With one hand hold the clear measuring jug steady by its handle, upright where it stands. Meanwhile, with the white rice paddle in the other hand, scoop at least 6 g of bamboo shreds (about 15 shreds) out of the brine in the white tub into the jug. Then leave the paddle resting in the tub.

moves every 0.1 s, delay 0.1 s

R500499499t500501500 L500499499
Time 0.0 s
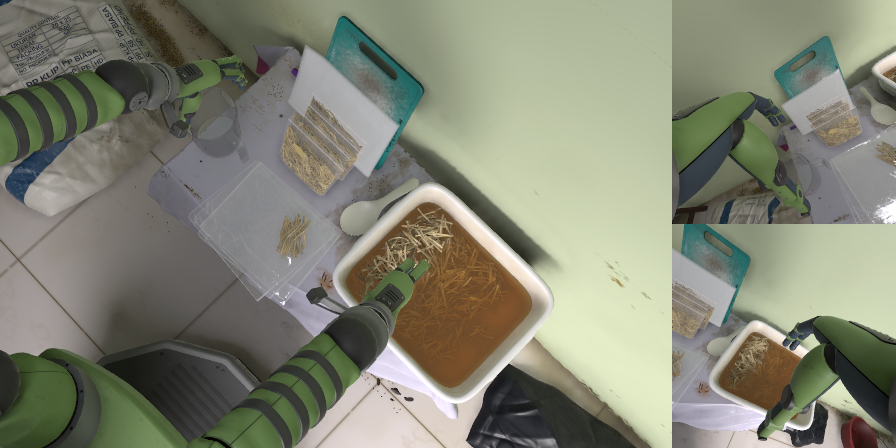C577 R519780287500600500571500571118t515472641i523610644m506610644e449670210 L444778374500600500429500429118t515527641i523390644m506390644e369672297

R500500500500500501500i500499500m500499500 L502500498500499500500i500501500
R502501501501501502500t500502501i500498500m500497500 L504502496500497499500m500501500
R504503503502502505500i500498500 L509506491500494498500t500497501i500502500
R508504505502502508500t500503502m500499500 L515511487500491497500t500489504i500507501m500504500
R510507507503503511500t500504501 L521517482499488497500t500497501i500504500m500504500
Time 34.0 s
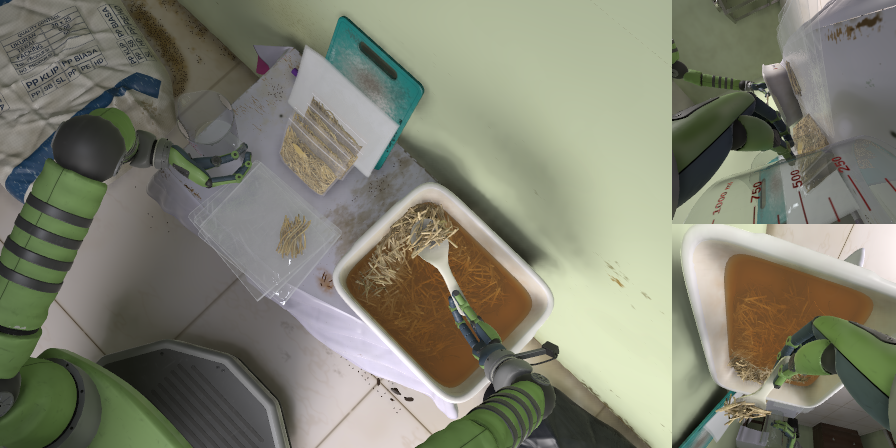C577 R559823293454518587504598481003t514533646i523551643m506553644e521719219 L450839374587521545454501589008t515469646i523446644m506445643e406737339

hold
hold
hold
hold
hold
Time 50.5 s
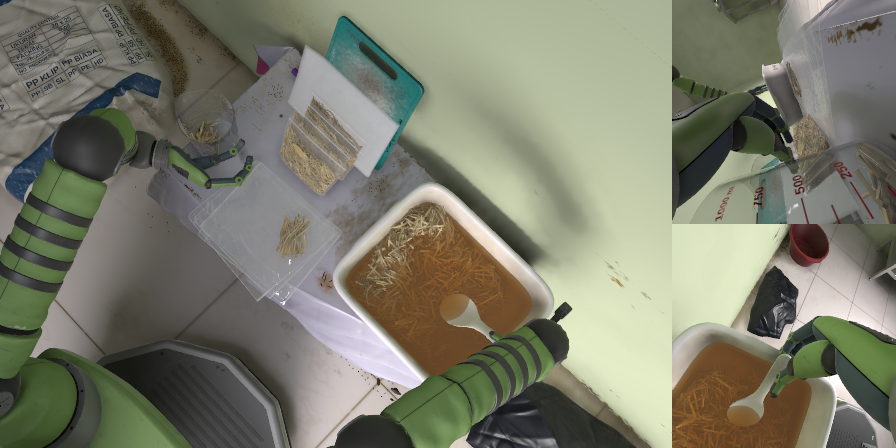C577 R581827270467588533557547433028t515519647i524562644m507563644e510716230 L449839373587521545454501589029t515481647i523437644m506437644e406737339

R511499488t500498500i500502500m500502500 L485497483
R511499488 L481494479
R511498487t500498500i500502500m500502500 L476489475e486486502
R510497487 L473483472e480479502
R507493483t500498500i500502500m500502500 L471477470e479474500
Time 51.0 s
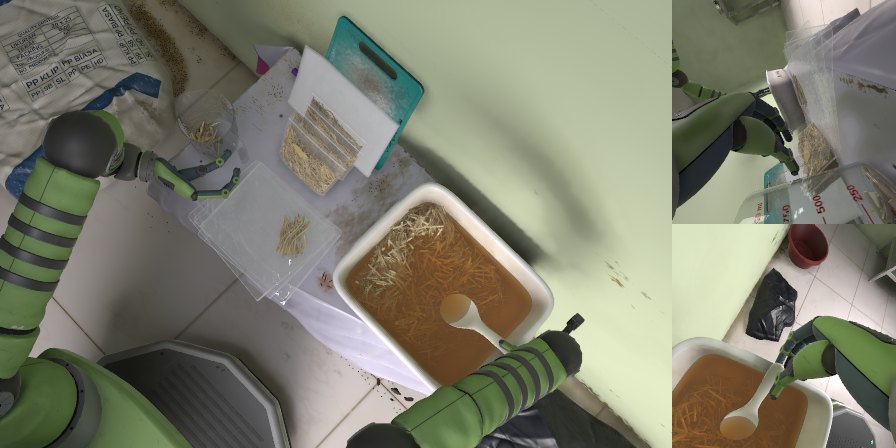C577 R585827266467588533557547433034t514517647i524565644m507565644e513717228 L442836365587521545454501589033t515483647i523435644m506435643e404734340

R503487480 L471474468
R498479474 L473473470
R494472470 L475475473e483475496
R491466466 L481480479e480479498
R489463464 L486486485e480484499
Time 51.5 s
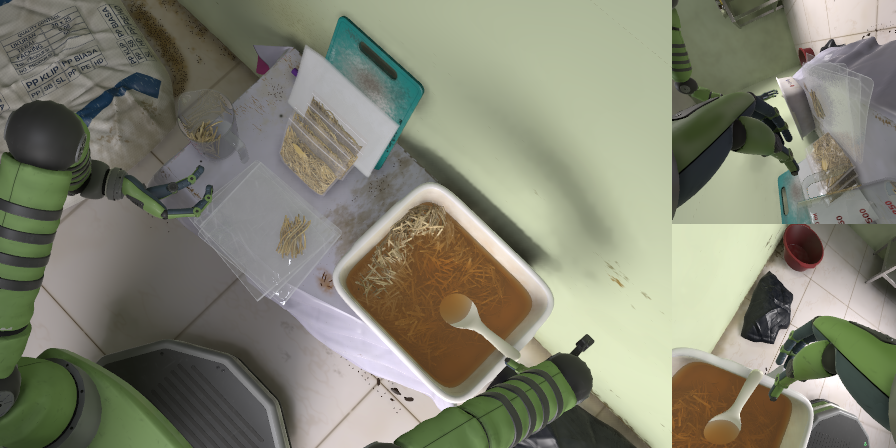C577 R585818255467588533557547433037t514515646i524567644m507567644e511707221 L429825352587521545453500589033t515483647i523435644m506435643e394721339

R489464466 L493492491e486491500
R490468470
R493475476 L499498499
R494482484
R496490490
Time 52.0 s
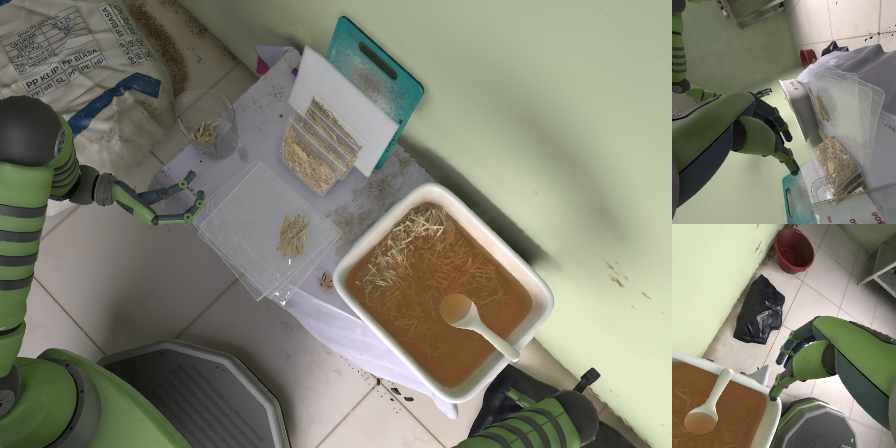C577 R581806243467588533557547433037t514515646i524567644m507567644e506695212 L427824350587521545454501589033t515483647i523435644m506435643e390718339

R498495495
hold
hold
hold
hold
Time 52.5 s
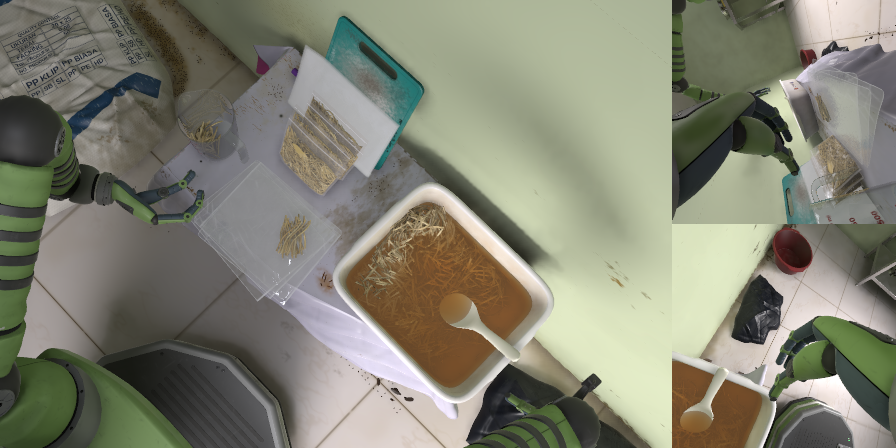C577 R581805242467588533557547433037t514515646i524567644m507567644e505694211 L427824351587521545454501589033t515483647i523435644m506435643e390718339

hold
hold
hold
hold
hold
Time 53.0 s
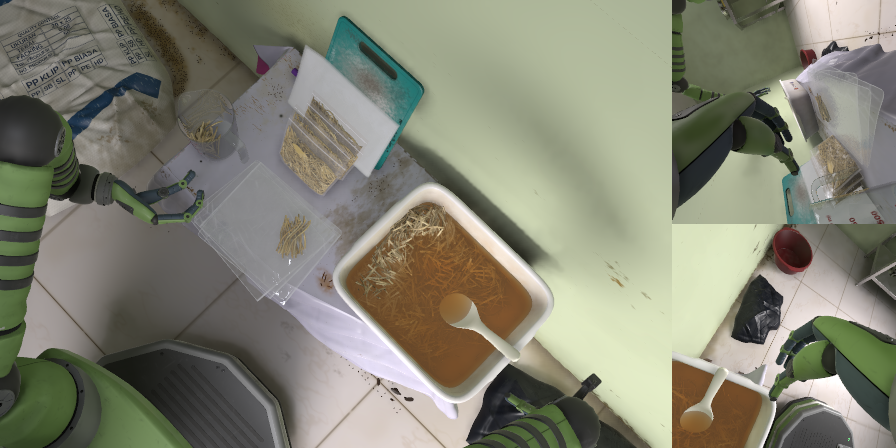C577 R581805242467588533557547433037t514515646i524567644m507567644e506694211 L427824351587521545454501589033t515483647i523435644m506435643e390718339

hold
hold
hold
hold
hold
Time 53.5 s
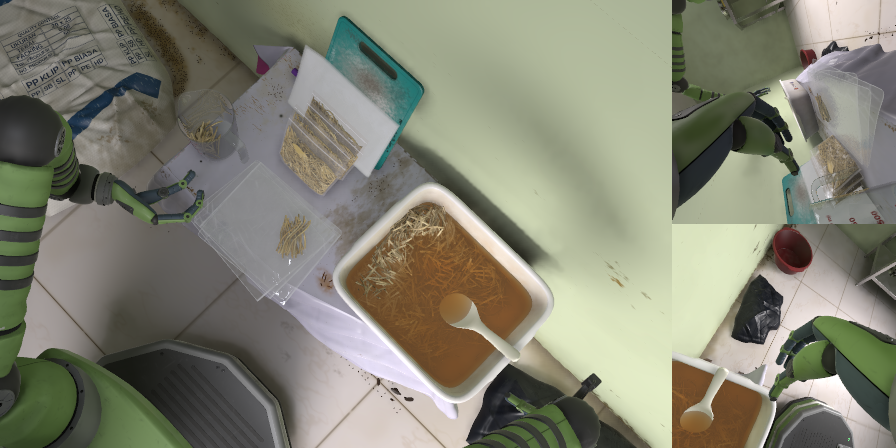C577 R581805242467588533557547433037t514515646i524567644m507567644e506694211 L427824351587521545454501589033t515483647i523435644m506435643e390718339

hold
hold
hold
hold
hold
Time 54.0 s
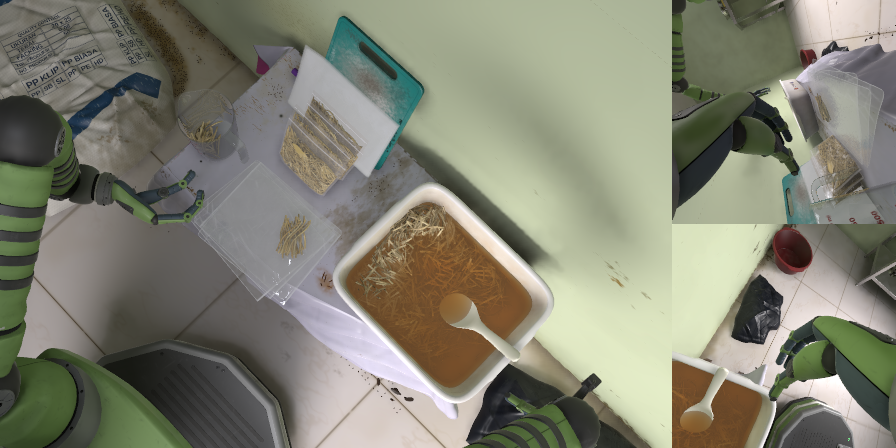C577 R581805242467588533557547433037t514515646i524567644m507567644e506694211 L427824351587521545454501589033t515483647i523435644m506435643e390718339

done
